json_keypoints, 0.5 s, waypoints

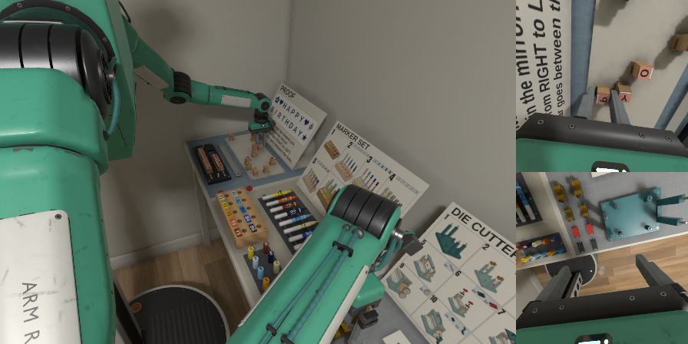R 405 -424 267, 0 0 -100, 0 -100 0, 110. L 615 498 29, 0 0 -100, -100 -3 0, 25. Base. Camera 187 -626 740, 28 76 -59, 94 -34 1
{"right": {"points": [405.2, -423.8, 386.8, 405.0, -358.6, 266.9, 405.0, -488.6, 266.6]}, "left": {"points": [615.0, 498.6, 149.3, 592.1, 497.8, 29.4, 637.0, 498.9, 29.2]}, "base": [0.0, 0.0, 0.000]}

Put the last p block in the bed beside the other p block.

{"right": {"points": [405.3, -423.6, 386.7, 405.3, -358.4, 266.8, 405.2, -488.4, 266.6]}, "left": {"points": [615.0, 498.7, 148.9, 604.6, 498.3, 28.9, 624.6, 498.8, 28.9]}}
